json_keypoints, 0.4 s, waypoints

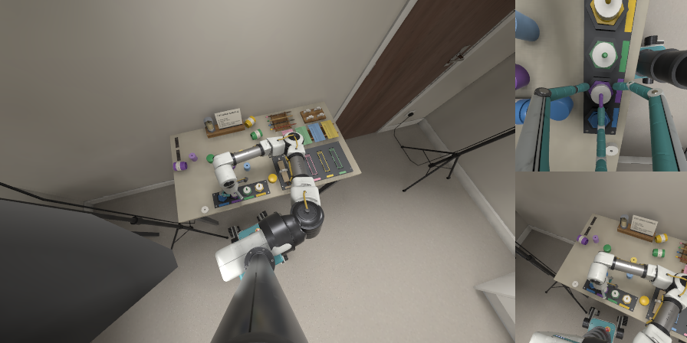R 325 -7 35, 0 1 -100, -81 59 1, 54, tips 0 -33 200, 29 16 200, -28 17 199. Camera 48 -29 1016, 33 -15 -93, -42 -91 0
{"arm": {"points": [325.3, -7.9, 154.7, 354.7, -28.8, 34.4, 295.0, 14.4, 34.9], "thumb": [0.0, -33.5, 199.7], "index": [29.1, 16.2, 199.8], "middle": [-28.3, 16.7, 199.4]}}

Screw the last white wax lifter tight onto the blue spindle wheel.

{"arm": {"points": [324.2, 9.4, 213.6, 361.1, 7.1, 93.6, 287.5, 13.0, 93.5], "thumb": [0.0, -33.4, 199.8], "index": [29.2, 16.3, 199.7], "middle": [-28.3, 16.8, 199.3]}}
